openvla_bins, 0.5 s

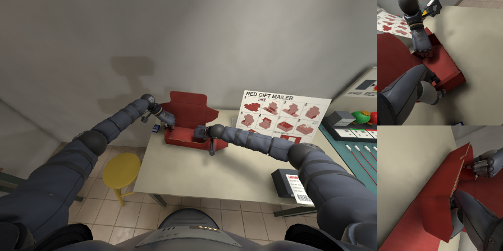R 86 71 799, 26 20 95, -95 -11 28, 0, tips 17 34 108, 20 48 105, 6 46 63, -10 44 58, -22 42 50. L -123 28 772, -9 62 78, -98 -19 4, 0, tips 15 -38 123, 16 -56 123, 7 -45 62, -10 -43 56, -22 -41 51. Base. Head 0 50. Camera 1442, 0 -64 -77

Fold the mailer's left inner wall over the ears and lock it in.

128 128 128 128 128 128 0 128 128 128 128 128 128 128 128 128 128 128 128 128 128 128 127 132 131 128 128 128 0 128 128 128 128 128 128 128 128 128 128 128 128 128 128 128 128 128 128 128 128
